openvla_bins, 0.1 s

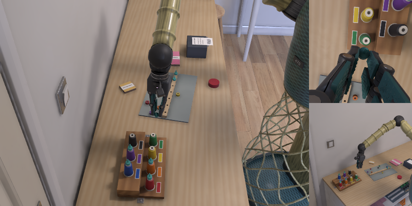R 13 23 1316, -3 80 59, -97 -18 19, 16. Base. Camera 1080, 0 -75 -67

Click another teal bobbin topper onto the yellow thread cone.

126 133 122 115 125 130 25 128 128 128
